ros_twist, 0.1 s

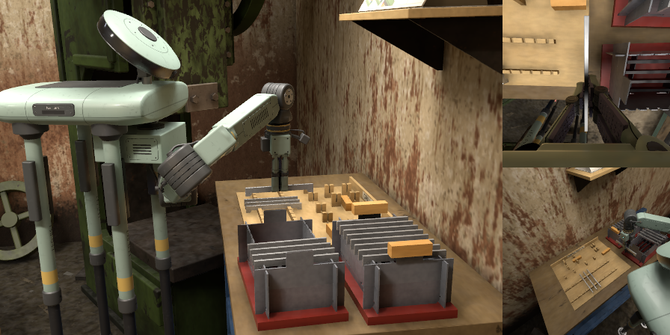R 526 -8 200, 0 1 -100, 34 -94 -1, 5. Base. Camera 775 -1408 630, -22 94 -26, 98 22 -3

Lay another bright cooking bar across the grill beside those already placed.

twist: {linear: {x: 0.053, y: -0.220, z: 0.005}, angular: {x: 0.00, y: 0.00, z: 0.00}}
gripper: {position: 0.000}
cmd_vel: {linear: {x: 0.000, y: 0.000}, angular: {z: 0.00}}
